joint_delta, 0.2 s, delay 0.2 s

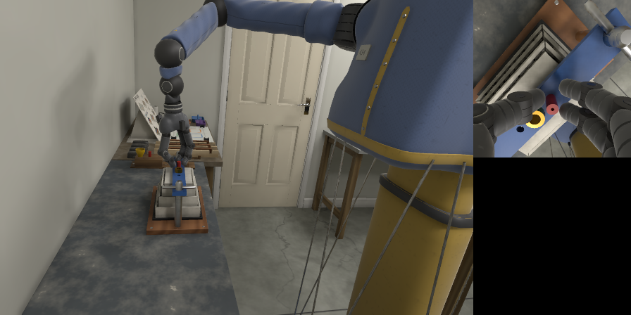R joints 99 46 -120 114 -70 0 -63, 639 -298 173, -9 -4 -100, -78 -62 9, 15, tips 0 -19 176, 15 17 177, -15 20 178. Torso joints 898. Camera 671 725 551, -22 -92 -33, -97 20 9

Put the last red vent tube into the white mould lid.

R500500500500500500500505t500497500i500504501m500501500
